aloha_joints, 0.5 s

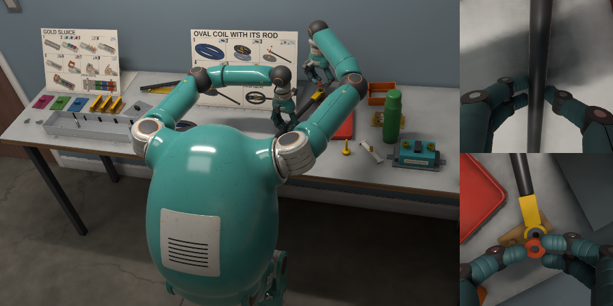R joints 113 53 -62 65 87 -100 -21, 649 -205 73, 0 1 -100, 52 85 0, 14, tips 0 -19 130, 12 12 131, -12 13 131. L joints 119 21 -70 89 -92 96 -20, 433 -116 31, 1 2 -100, -39 -92 -2, 13, tips 0 15 145, 12 -14 146, -12 -14 146. Torso joints 329. Base. Camera -858 -512 1234, 65 32 -69, 30 -94 -16
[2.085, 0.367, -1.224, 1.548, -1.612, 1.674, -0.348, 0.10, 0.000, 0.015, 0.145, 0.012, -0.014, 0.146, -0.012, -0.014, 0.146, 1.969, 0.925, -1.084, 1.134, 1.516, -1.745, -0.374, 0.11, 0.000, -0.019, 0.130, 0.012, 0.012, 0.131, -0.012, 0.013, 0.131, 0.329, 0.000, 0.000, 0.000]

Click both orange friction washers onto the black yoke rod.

[2.085, 0.367, -1.224, 1.546, -1.611, 1.675, -0.349, 0.00, 0.000, -0.012, 0.130, 0.012, 0.009, 0.135, -0.012, 0.010, 0.134, 1.952, 0.924, -1.084, 1.144, 1.509, -1.730, -0.369, 0.00, 0.000, -0.014, 0.127, 0.012, 0.009, 0.130, -0.012, 0.009, 0.129, 0.329, 0.000, 0.000, 0.000]
